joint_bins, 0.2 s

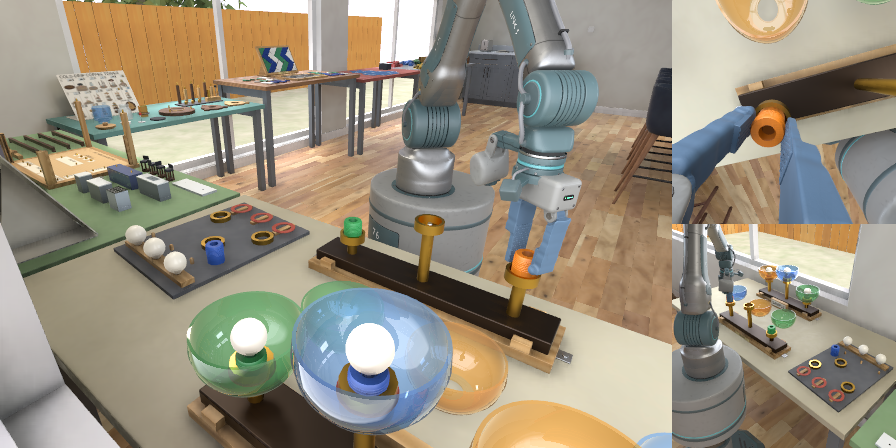R joints -69 20 113 0 46 -104, 203 448 152, 0 0 -100, -12 -99 0, 36. Torso joints 119. Base. Camera 737 805 484, -43 -79 -44, -88 47 1

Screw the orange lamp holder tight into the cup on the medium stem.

127 127 129 126 127 144 78 128 128 128 128
